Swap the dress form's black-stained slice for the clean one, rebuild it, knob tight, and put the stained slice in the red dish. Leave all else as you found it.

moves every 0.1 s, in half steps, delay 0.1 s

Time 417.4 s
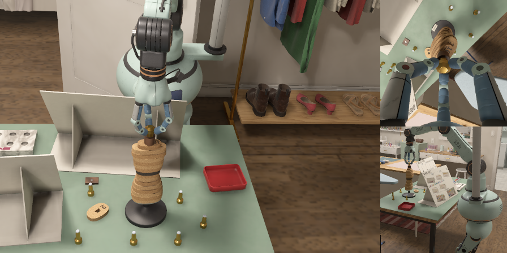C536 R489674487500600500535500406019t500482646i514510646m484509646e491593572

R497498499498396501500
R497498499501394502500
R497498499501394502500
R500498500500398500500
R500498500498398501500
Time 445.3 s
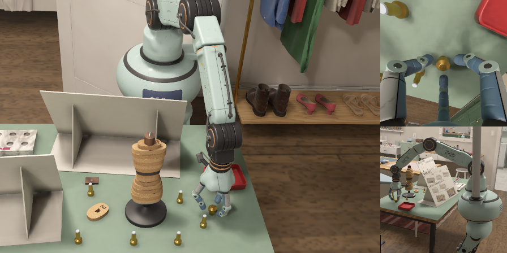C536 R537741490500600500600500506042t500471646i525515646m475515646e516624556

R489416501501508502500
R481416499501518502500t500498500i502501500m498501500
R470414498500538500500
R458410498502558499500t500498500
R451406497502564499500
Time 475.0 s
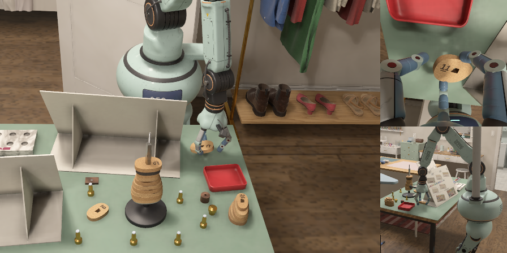C536 R535736552500600500402500520060t500463646i534519647m466519647e518592580

R501502502i482497496
R501512502
R500524500m520496495
R501534497i481497496
R500540500
R500534500
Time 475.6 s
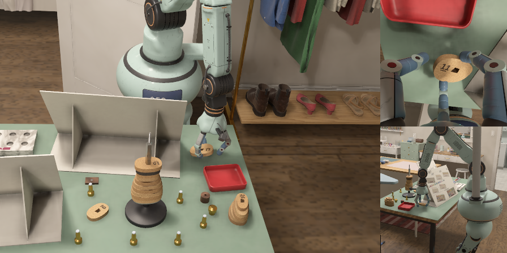C536 R535740552500600500402499520060t500463646i534519647m467519647e520595577

R500524500t500493500i486500496m515500496
R500514500t500489500i491503497m510503497
R500504500i492504497m508504497
Ri493504498m507504498
Ri494503499m505503499
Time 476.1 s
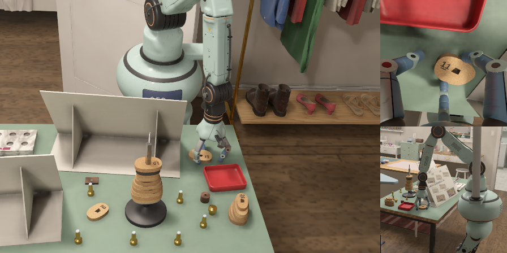C536 R535746552500600500402500520068t500454647i535522646m467521646e522599573

Ri495501499m504502499
Ri496501500m502502500
Ri498501500m501502500
Ri499501500m500501500
Ri500501500m499501500
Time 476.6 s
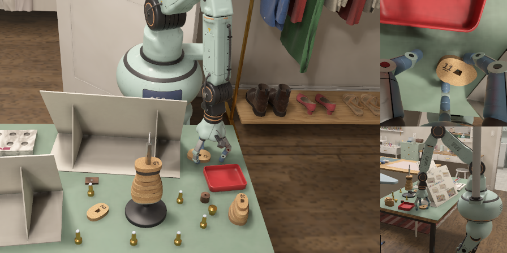C536 R535746552500600500402500520073t500453646i535526646m466525646e522599573

Ri501501500m498501501
Ri502500500m498501501
Ri502500500m497500501
Ri503499501m496500501
Ri504498501m495500501
R500500500m494499501
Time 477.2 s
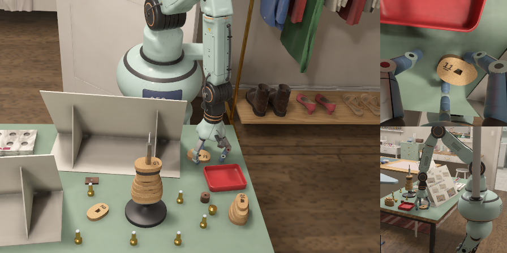C536 R535746552500600500402500520075t500453646i537526646m464525646e522599573

R500498500i503498500m494499501
R500498500m494499500
Ri501500500m498499500
Rm500500499
Rm502500500
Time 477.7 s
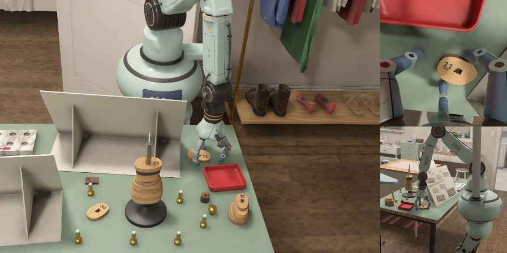C536 R535745552500600500402500520080t500453646i541524647m457524647e521599574

R500498500
R500486500m501500500
R500472500
R499450498
R499430494
R494424476501498502500
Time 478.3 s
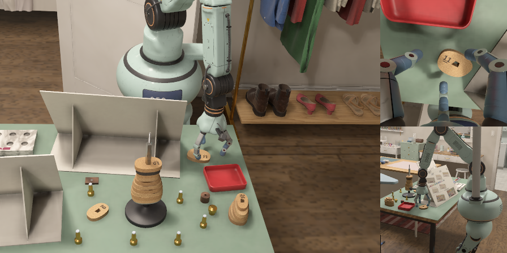C536 R535737552500600500402500520079t500453646i541524647m459524647e519594578

R488430452501494506500t500501500i499500500m501500500
R482446425501488511500t500504499i494497499m506497499
R478458409503486514500t500501500i499500500m501500500
R476466404503484514500t500504500i495497500m505497500
R476466404501484515500t500499500i501501500m499501500
